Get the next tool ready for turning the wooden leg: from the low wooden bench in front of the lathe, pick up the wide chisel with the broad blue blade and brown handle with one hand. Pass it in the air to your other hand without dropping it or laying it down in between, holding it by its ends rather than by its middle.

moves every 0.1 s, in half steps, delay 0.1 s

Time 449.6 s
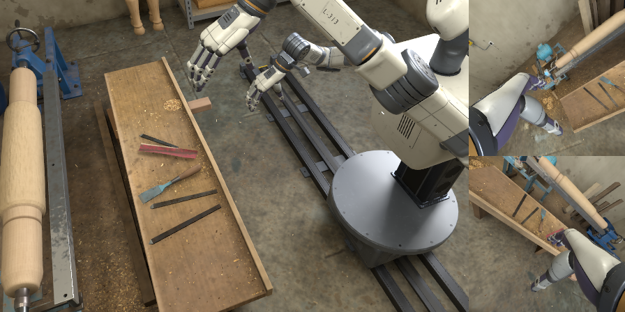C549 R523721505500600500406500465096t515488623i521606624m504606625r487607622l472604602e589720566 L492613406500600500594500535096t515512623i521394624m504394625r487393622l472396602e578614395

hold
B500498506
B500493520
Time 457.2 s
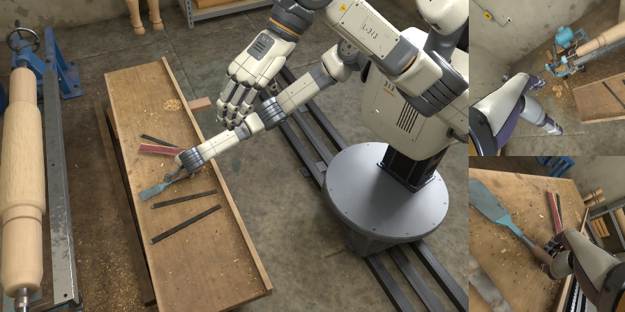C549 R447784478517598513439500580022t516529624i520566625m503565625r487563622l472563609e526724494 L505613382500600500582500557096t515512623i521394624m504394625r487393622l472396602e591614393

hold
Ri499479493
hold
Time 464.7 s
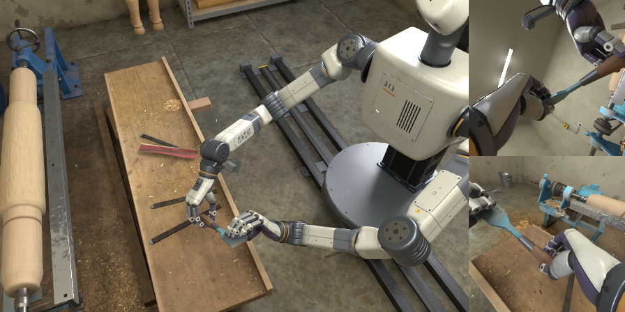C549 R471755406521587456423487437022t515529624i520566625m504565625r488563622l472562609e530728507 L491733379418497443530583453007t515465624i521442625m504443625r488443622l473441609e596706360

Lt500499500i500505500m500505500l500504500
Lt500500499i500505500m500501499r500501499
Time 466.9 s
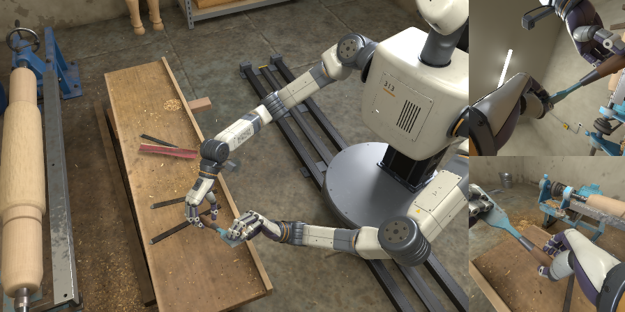C549 R471755407521587456423487437038t515521625i521573626m504574626r487574622l472577610e530728508 L491733379418497443530583453000t515462624i518448624m505447625r488447622l472450609e596706360

R491446538l501504499
R490442550
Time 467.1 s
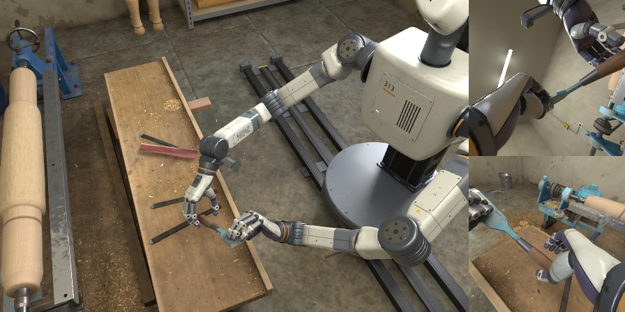C549 R470751409521587456423487438057t515511625i521583626m504583626r487583622l472585610e529727509 L491733379418497443530583453000t515462624i518448624m505447625r488447622l472450609e596706360

R494444559l500501500
R497454567
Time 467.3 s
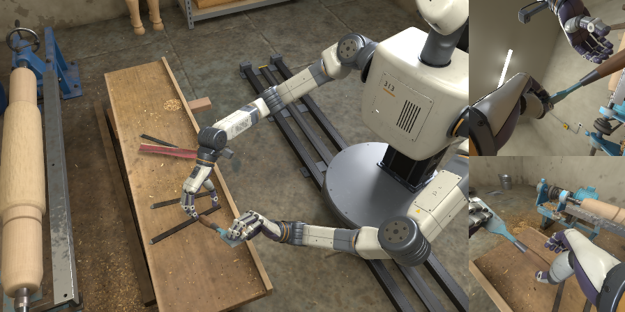C549 R469745413521587456423487438059t515510624i521584626m504585626r487584622l473587609e528725513 L491733379418497443530583453000t515462624i518448624m505447625r488447622l472450609e596706360

R499462573 Lt504464481l500502499
R503472568
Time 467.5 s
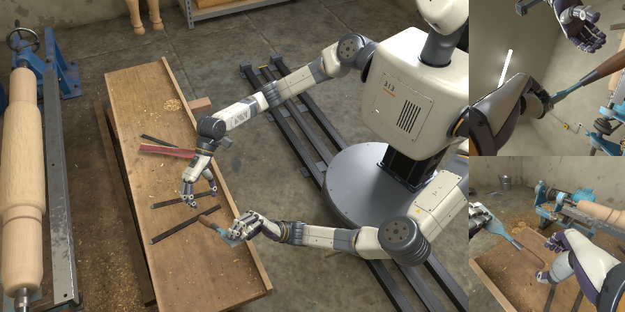C549 R469740420521587456423487438060t515509624i521584626m504585626r487585622l472587609e527723519 L491733379418497443530583453000t515462624i518448624m505447625r488447622l472450609e596706360

R505484554
R504492532
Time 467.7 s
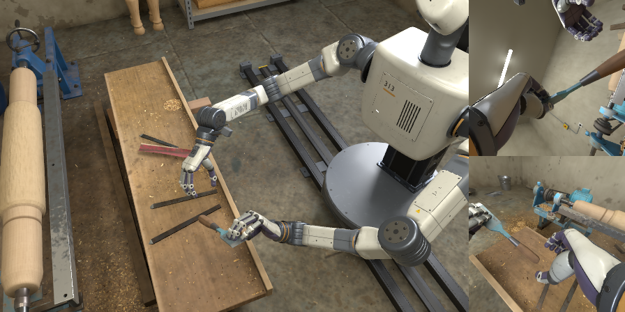C549 R469737427521587456423487438060t515509624i521584626m504585626r487585622l472587609e528721525 L491733379418497443530583453000t515462624i518448624m505447625r488447622l471450609e596706360

R500496516
R501500504
